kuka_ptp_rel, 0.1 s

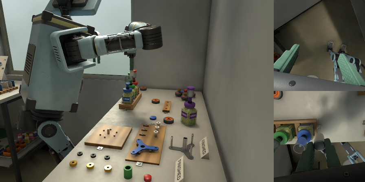R joints 117 41 -89 120 -78 93 -65, 386 -154 281, -2 0 -100, -59 -81 1, 22. L joints 105 77 -80 117 94 -97 41, 392 393 254, 0 0 -100, 1 -100 0, 80. Torso joints 477. Base. Camera -266 -1178 494, 54 80 -28, 83 -56 0

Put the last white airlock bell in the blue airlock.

R: PTP_REL {A1 -0.52, A2 -3.62, A3 0.26, A4 -2.28, A5 -0.17, A6 -0.22, A7 -0.21}
R: GRIP(17.5)
L: PTP_REL {A1 0.01, A2 -0.05, A3 0.00, A4 0.05, A5 0.00, A6 -0.03, A7 0.10}
